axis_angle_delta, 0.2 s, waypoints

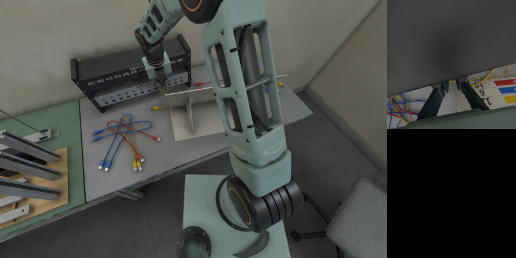R 520 294 842, 17 3 -99, 38 -92 4, 13. Base. Camera -15 136 1405, 49 1 -87, 3 -100 0

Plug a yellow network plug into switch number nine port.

position: 0.7 0.3 0.0; rotation: 0.16 -0.98 0.07 0.6; gripper: 0.0
base: 0.0 0.0 0.0
